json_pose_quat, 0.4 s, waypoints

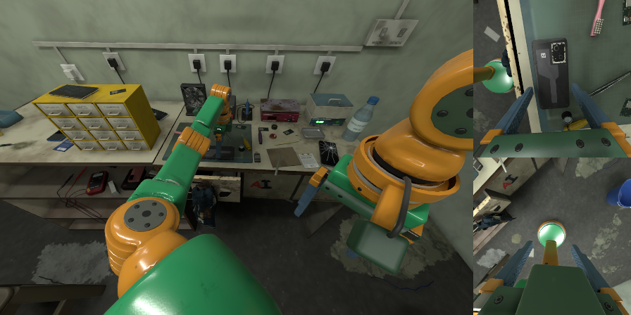R 278 20 219, 0 0 -100, 0 -100 0, 80. L 394 443 43, -5 8 -99, 74 67 2, 80. Camera 110 59 492, 48 48 -73, 71 -70 0
{"right": {"position": [0.278, 0.020, 0.219], "rotation": [0.001, 1.000, 0.000, -0.001], "gripper": 0.080}, "left": {"position": [0.394, 0.443, 0.043], "rotation": [0.041, -0.406, -0.913, -0.028], "gripper": 0.080}}

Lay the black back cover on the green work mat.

{"left": {"position": [0.397, 0.442, 0.021], "rotation": [0.042, -0.409, -0.911, -0.027]}}
